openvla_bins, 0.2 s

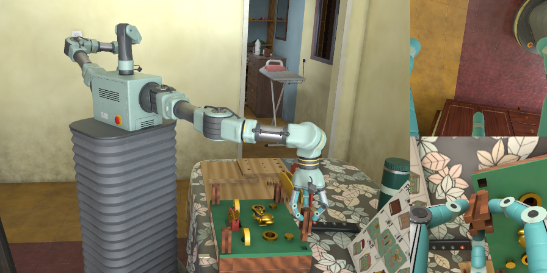R 306 235 1096, 4 98 21, -78 -10 62, 28, tips 0 -23 146, 18 10 146, -19 11 146. L -470 -279 2156, -1 95 30, 73 22 -65, 142, tips 0 82 147, 71 -41 147, -71 -41 147. Base. Camera 737, 1 -95 -30

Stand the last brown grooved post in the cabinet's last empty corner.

127 132 125 129 131 128 23 128 128 128 128 128 128 128 128 128 128 128 128 128 128 128 255 128 128 128 128 128 128 128 128 128 128 128 128
